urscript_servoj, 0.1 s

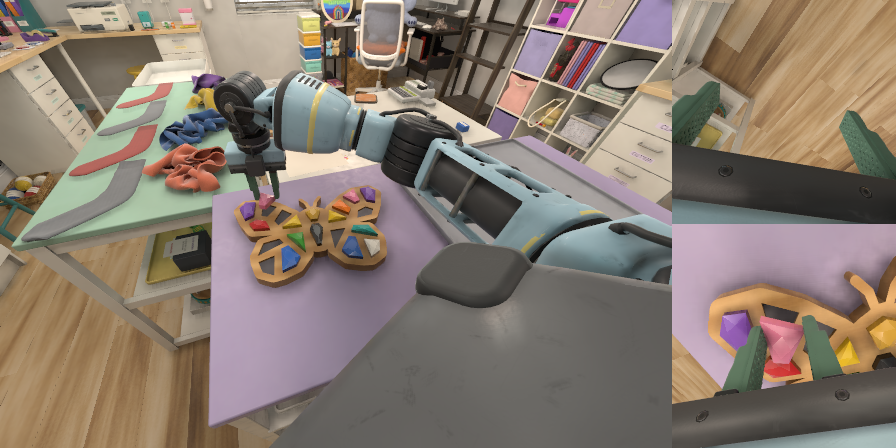R joints 113 31 -71 68 -103 100 71, 641 -247 64, 0 0 -100, -58 -81 0, 34. L joints 15 126 40 110 128 -94 39, 414 336 286, 0 0 -100, 0 100 0, 110. Torso joints 330. Base. Head -43 46. Camera 198 -54 431, 51 -47 -72, -68 -73 0
servoj([1.9743, 0.5341, -1.2352, 1.1894, -1.7985, 1.7540, 1.2342]) # right
rq_move(177) # right
servoj([0.2608, 2.1993, 0.6979, 1.9176, 2.2385, -1.6328, 0.6834]) # left
rq_move(0) # left
set_torso([0.330])
set_base([0.000, 0.000, 0.0000])
set_head([-0.7486, 0.8003])

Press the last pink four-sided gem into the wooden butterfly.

servoj([1.9643, 0.5293, -1.2378, 1.1807, -1.8053, 1.7371, 1.2309]) # right
rq_move(200) # right
servoj([0.2609, 2.1982, 0.6977, 1.9174, 2.2386, -1.6327, 0.6829]) # left
set_head([-0.7474, 0.8001])
